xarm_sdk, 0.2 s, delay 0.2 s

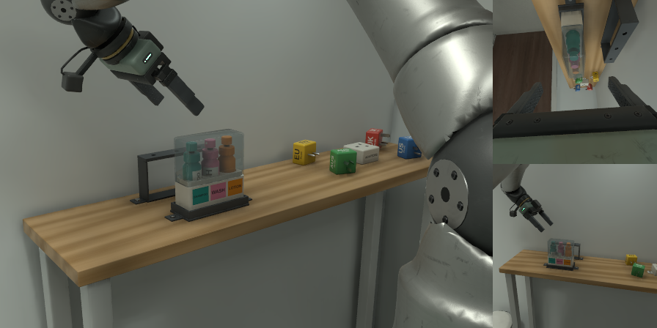R 613 -70 201, -1 -70 -71, 100 0 -1, 110. Camera -118 373 343, 75 -61 -28, -63 -78 1
arm.set_servo_cartesian([613.0, -70.1, 201.0, -179.3, 44.7, 90.6])
arm.set_gripper_position(850)

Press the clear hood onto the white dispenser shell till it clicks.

finish()
